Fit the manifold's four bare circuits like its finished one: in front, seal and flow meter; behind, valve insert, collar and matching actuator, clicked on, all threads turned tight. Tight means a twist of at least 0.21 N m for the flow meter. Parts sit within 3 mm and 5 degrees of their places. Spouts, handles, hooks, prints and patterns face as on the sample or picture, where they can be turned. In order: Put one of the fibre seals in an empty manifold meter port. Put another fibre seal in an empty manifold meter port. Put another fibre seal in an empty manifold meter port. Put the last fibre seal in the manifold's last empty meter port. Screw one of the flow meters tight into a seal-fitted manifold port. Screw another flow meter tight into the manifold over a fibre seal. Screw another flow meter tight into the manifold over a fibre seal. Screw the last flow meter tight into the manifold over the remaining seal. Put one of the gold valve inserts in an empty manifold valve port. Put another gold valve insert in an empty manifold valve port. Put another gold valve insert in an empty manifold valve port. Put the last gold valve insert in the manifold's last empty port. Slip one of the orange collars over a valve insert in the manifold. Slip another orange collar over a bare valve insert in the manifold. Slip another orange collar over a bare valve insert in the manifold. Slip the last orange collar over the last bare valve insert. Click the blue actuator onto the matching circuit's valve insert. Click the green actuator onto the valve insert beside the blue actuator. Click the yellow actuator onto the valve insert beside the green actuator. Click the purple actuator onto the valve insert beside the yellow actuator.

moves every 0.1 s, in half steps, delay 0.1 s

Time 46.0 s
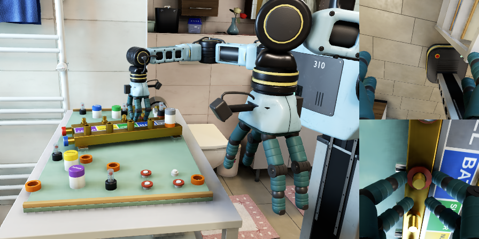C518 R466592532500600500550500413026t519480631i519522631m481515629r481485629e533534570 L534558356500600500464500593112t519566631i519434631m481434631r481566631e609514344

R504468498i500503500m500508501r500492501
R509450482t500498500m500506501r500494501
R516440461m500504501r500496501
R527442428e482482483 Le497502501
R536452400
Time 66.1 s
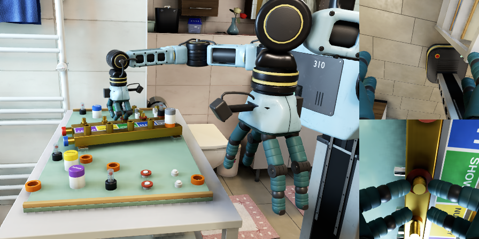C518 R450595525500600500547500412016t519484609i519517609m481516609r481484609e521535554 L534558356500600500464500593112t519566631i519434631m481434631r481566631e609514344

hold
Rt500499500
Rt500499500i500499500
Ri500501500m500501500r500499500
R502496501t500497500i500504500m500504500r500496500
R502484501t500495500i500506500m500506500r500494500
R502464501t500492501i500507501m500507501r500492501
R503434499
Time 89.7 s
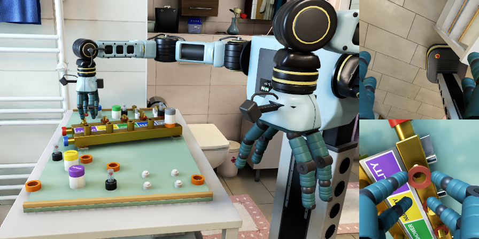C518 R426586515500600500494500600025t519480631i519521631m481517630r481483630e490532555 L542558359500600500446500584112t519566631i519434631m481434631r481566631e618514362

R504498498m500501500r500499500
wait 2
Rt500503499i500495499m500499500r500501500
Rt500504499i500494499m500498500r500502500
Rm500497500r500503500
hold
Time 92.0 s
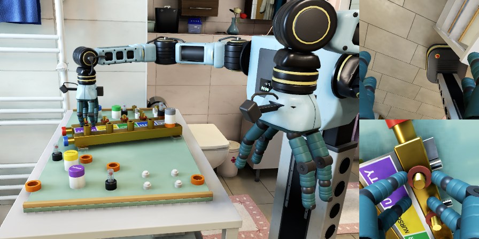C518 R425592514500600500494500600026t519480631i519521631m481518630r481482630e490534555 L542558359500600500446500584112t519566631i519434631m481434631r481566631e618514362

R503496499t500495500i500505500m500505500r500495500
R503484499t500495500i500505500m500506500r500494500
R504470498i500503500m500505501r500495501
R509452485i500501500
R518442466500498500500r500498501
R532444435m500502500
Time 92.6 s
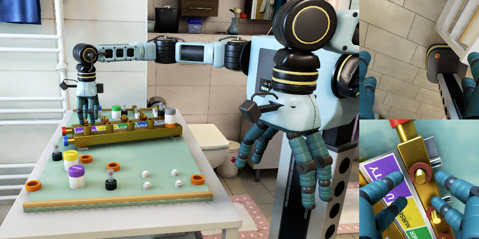C518 R426588513500600500494500600036t519474631i519526631m481524631r481476631e490533555 L542558359500600500446500584112t519566631i519434631m481434631r481566631e618514362

R544452407m500501500r500499500
R551466388
R555476381500498500500
R554484378
R557490378500496500500
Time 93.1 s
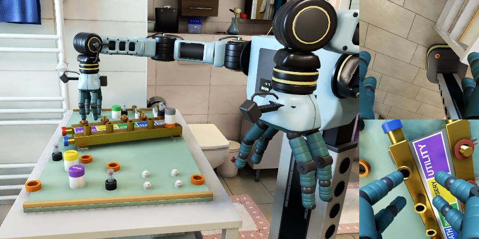C518 R433579495500600500493500600036t519474631i519526631m481526631r481475631e488531549 L542559359500600500446500584112t519566631i519434631m481434631r481566631e618514362

R557496378e486492426
R557500378498496499500
R555504377498496499500
R557508378498496499500
R557512378
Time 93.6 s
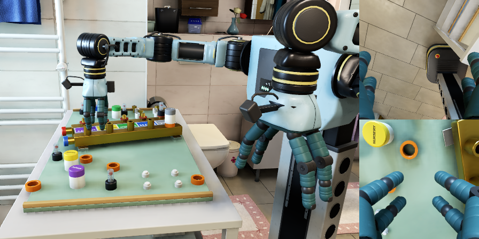C518 R445579468500600500490500600036t519474631i519526631m481526631r481474631e485530534 L542559359500600500446500584112t519566631i519434631m481434631r481566631e618514362

R556514380500496500500
R556520380
R554524383
R549528394497498501500
R543532409
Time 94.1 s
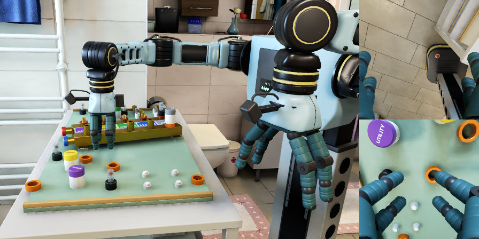C518 R456582443500600501488499599036t519474631i519526631m481526631r481474631e486531513 L542559359500600500446500584112t519566631i519434631m481434631r481566631e618514362

R532534435
R521532457
R512522479
hold
R502504501
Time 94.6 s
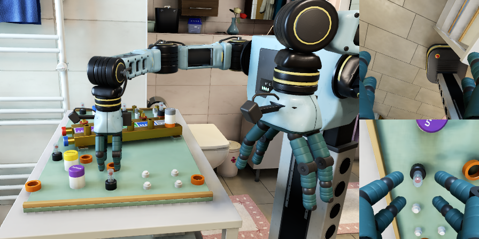C518 R462589429500600500488500599036t519474631i519526631m481526631r481474631e491534500 L542559359500600500446500584112t519566631i519434631m481434631r481566631e618514362

hold
hold
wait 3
R500498507
hold
hold
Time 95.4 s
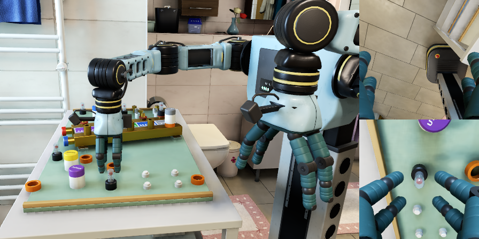C518 R462590428500600500487500599036t519474631i519526631m481526631r481474631e491534500 L542559359500600500446500584112t519566631i519434631m481434631r481566631e618514362

R501500503
hold
hold
R501510503t500506500i500494500m500495500r500505500
R501524503
R501542503m500495500r500505500
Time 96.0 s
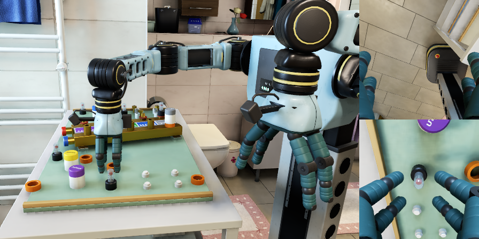C518 R462590428500600500487500599034t519475631i519525631m481525631r481475631e491534500 L542559359500600500446500584112t519566631i519434631m481434631r481566631e618514362

R501554503t500504499i500494499m500494499r500506499
R501552503t500501500i500499500m500499500r500501500
R501544503
R501532503t500499500
R502526504
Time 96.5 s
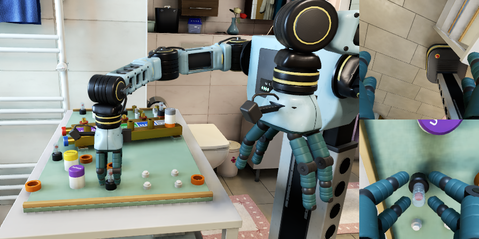C518 R462600428500600500487500599023t519481631i519519631m481519631r481481631e491539499 L542559359500600500446500584112t519566631i519434631m481434631r481566631e618514362

R501516503
hold
hold
hold
hold
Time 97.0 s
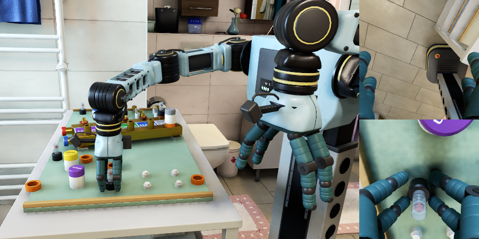C518 R462603428500600500487500599024t519480631i519520631m481520631r481480631e492540499 L542559359500600500446500584112t519566631i519434631m481434631r481566631e618514362

Rt500504500i500495500m500495500r500505500
hold
Rt500504500i500495500m500495500r500505500
Rt500504500i500495500m500495500r500505500
Rt500504500i500495500m500495500r500505500
Rt500504500i500495500m500495500r500505500
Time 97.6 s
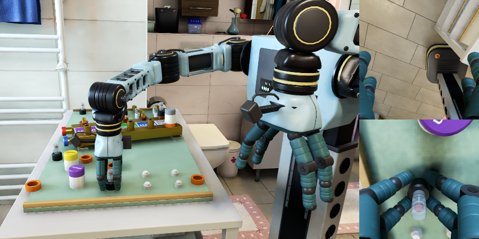C518 R462603428500600500487500599013t519485631i519514631m481514631r481486631e492540499 L542559359500600500446500584112t519566631i519434631m481434631r481566631e618514362

Rt500504500i500495500m500495500r500505500
R502496504t500504500i500495500m500495500r500505500
R500484507500498500500t500505500i500495500m500495500r500505500
R499470513500494500500t500505500i500495500m500495500r500505500
R492452537500486500500t500505500
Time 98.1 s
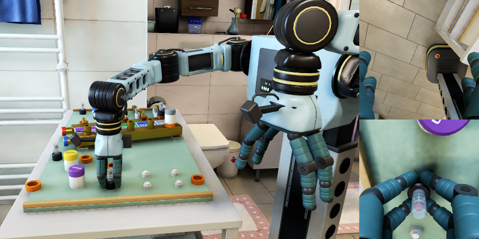C518 R461602429500600500487500599001t519491631i519508632m481508632r481492632e491540499 L542559359500600500446500584112t519566631i519434631m481434631r481566631e618514362

R486440562500478500500t500503498i500494497m500494497r500506497
R478436592500468500500t500507496i500486493m500487493r500514493
R473440612500456500500t500511494i500480489m500480489r500520489
R470446624500442500500t500512494i500481489r500519489
R467454629501430498500
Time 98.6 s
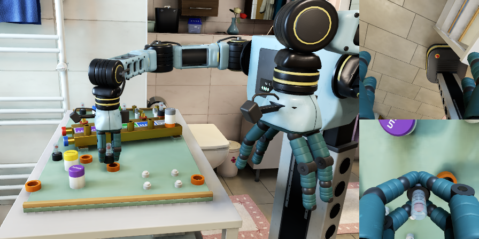C518 R457591444499600500466500594000t519495630i519503630m481503630r481497630e486535514 L542559359500600500446499584112t519566631i519434631m481434631r481566631e618514362

R467460629501418498500
R468466628503408499500t499509496
R470470624503402499500i500484491
R471472623502402501500
R470476624501402498500
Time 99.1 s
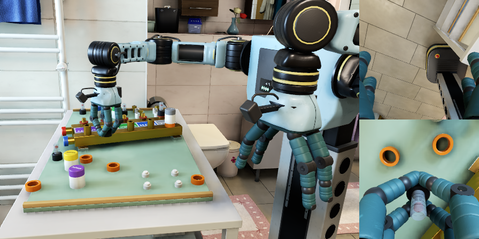C518 R451583470499600500418500557000t520496629i519503630m481503630r481497630e485532537 L542559359500600500446500584112t519566631i519434631m481434631r481566631e618514362

R469478626501402498500
R467482629501408498500
R466484631502416501500
R467490634502428501500
R468494632502440501500
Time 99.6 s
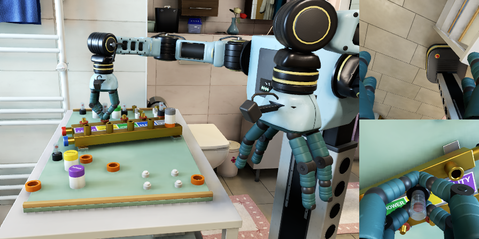C518 R444579496500600499400500495000t520496629i519503630m481503630r481497630e490531555 L542559359500600500446500584112t519566631i519434631m481434631r481566631e618514362

R471502623502454501500
R473510607500464500500
R482520578501476498500
R489526549503486499500
R496522526502492501500
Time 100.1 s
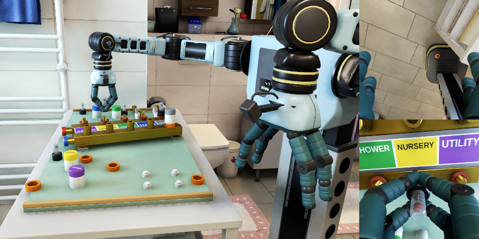C518 R438581519500600499406500466000t520496629i519503630m481503630r481497630e497532567 L542558359500600500446500584112t519566631i519434631m481434631r481566631e618514362

hold
hold
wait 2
Rt499507497i500486493m500487493r500514493
Rt499505498i500489495m500490495r500511495
R502498497
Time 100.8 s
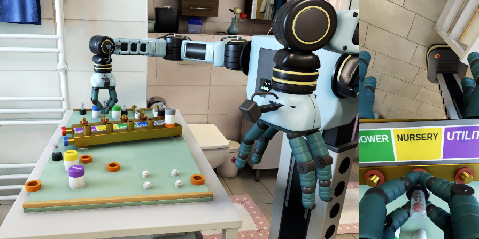C518 R437583521500600500407500464000t520496629i519503630m481503630r481497630e498532568 L542558359500600500446500584112t519566631i519434631m481434631r481566631e618514362

Rt499506497i500488494m500489495r500512494
R504498498
hold
Rt499507497i500487493m500488494r500513493
Ri500486493m500488493r500514493
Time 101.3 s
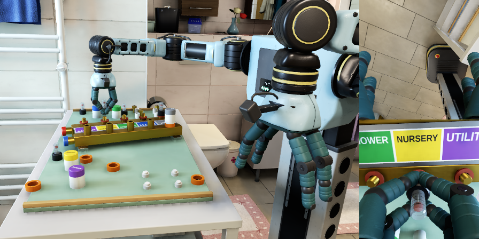C518 R437583520500600500407500464000t520496630i519503630m481502630r481497630e498532568 L542558359500600500446500584112t519566631i519434631m481434631r481566631e618514362

Rm500487493
R500500500500494500500t499516490i500474482m500475482r500526482
R500504500500484500500t499527481i500461464m500462465r500540464
R500510500500474500500t499532473i500456451m500457452r500545450
R500514500500472500500i500456450m500457451r500545449
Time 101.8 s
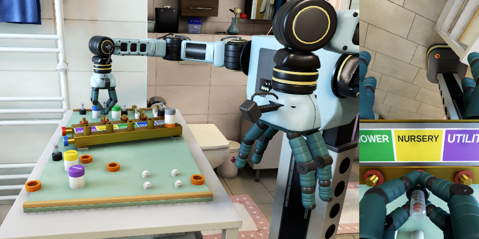C518 R437584520500600500409500459000t520496629i519503630m481502630r481496631e498533568 L542558359500600500446500584112t519566631i519434631m481434631r481566631e618514362

R500518500500476500500t498532473i500455449m500456450r500546448
R500518500i500455447m500456448r500546446
R503516499t498532473i500454445m500456447r500547444
R504514500t498532472i500454443m500456446r500547443
R504510500500506500500t498533471i500453441m500456444r500547441
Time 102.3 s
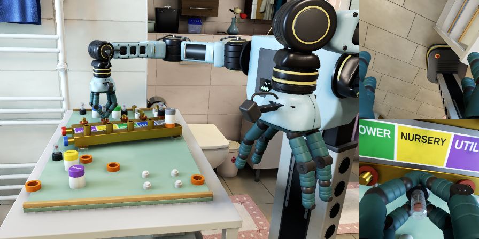C518 R437587520500600500415500448000t521497628i519504631m481502629r481496631e497533568 L542558359500600500446500584112t519566631i519434631m481434631r481566631e618514362

R504506500500520500500t497533470i500453439m500455443r500547439e497496498
R504502500500542500500m500456444
R504500500500568500500
R504500500500594500500t498533471
R504500500500616500500
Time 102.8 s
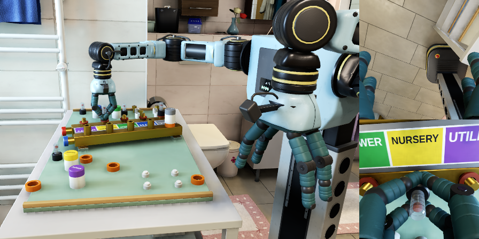C518 R437588520500600500404500472000t520498628i519505631m481501629r481495631e498533568 L542558359500600500446500584112t519566631i519434631m481434631r481566631e618514362

R504500500500630500500
R504500498500638500500
R504500498500640500500
R504500498500640500500e497496498
R504500498500640500500
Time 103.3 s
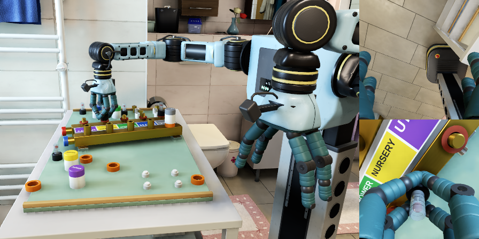C518 R437588521500600500420500561000t520498628i519505631m481501629r481494632e498534568 L542558359500600500446500584112t519566631i519434631m481434631r481566631e618514362

R504500498500640500500r500549437
R502500497499640502500
R502500497499640502500
R502500497499642502500
R501500498500642500500m500457445
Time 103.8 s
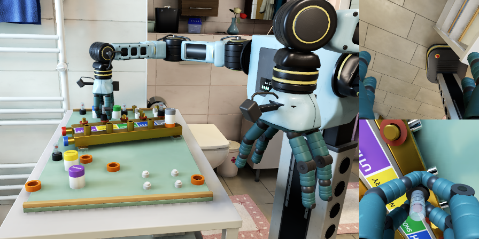C518 R438589521500600500508500600000t520498628i519505631m481501628r481494632e498533568 L542558359500600500446500584112t519566631i519434631m481434631r481566631e618513362

R499500497500640500500
R499500497500640500500
R499500497500640500500e497496498
R498500499498642499500
R498500499498640499500
